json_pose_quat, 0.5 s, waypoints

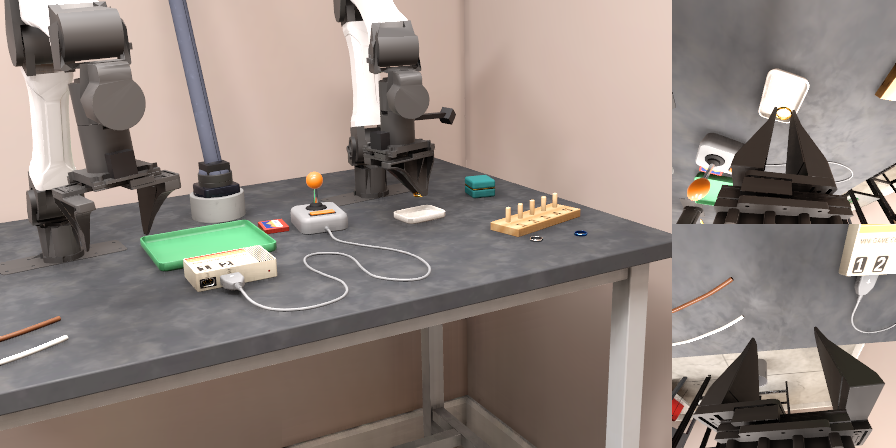R 399 -293 119, 5 6 -100, -6 100 6, 75. L 260 275 54, 0 1 -100, 100 9 0, 20. Camera 1393 -535 406, -84 47 -28, 50 86 -5
{"right": {"position": [0.399, -0.293, 0.119], "rotation": [0.026, -0.029, 0.999, 0.031], "gripper": 0.075}, "left": {"position": [0.260, 0.275, 0.054], "rotation": [0.002, -0.673, -0.739, -0.005], "gripper": 0.020}}

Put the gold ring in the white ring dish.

{"left": {"position": [0.258, 0.273, 0.048], "rotation": [-0.002, -0.664, -0.747, -0.006], "gripper": 0.010}}
